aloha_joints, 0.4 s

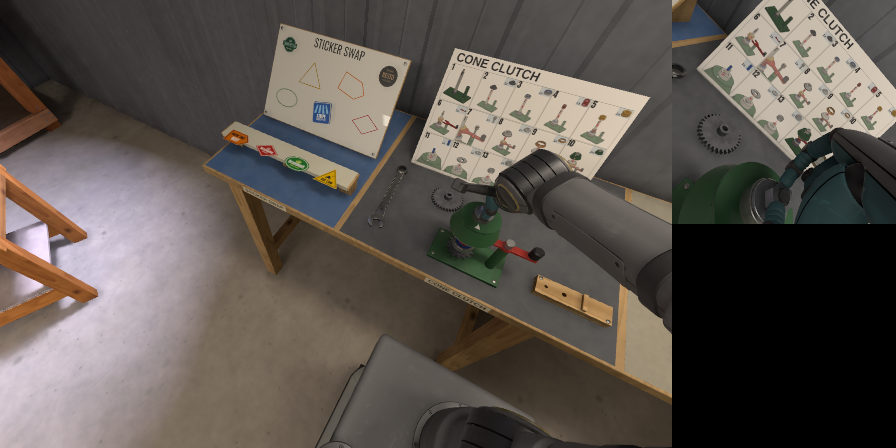R joints 91 16 119 123 -50 41 60, 443 112 993, 0 0 -100, 100 -6 0, 7, tips 15 25 90, 16 53 92, 5 38 53. Torso joints 500. Base. Camera 0 194 1459, 48 28 -83, 50 -87 0
[1.588, 0.287, 2.070, 2.139, -0.876, 0.723, 1.049, 0.09, 0.015, 0.025, 0.090, 0.016, 0.053, 0.092, 0.005, 0.038, 0.053, 0.500, 0.000, 0.000, 0.000]

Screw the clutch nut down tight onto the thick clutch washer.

[1.696, -0.330, 2.105, 1.793, -0.391, 1.189, 1.695, 0.00, 0.015, 0.031, 0.087, 0.017, 0.044, 0.087, 0.005, 0.038, 0.053, 0.500, 0.000, 0.000, 0.000]
